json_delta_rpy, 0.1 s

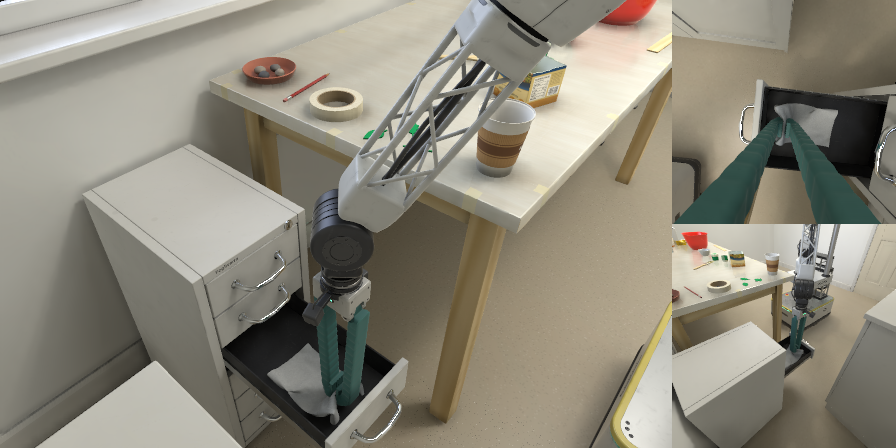R 756 576 378, 1 0 -100, 100 0 1, 3. Camera 393 982 1248, 52 -57 -64, -75 -67 -1

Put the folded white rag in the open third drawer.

{"arm": {"position": {"x": -1.2, "y": 0.2, "z": -4.0}, "rotation": {"roll": 0.0, "pitch": 0.3, "yaw": 0.0}}}
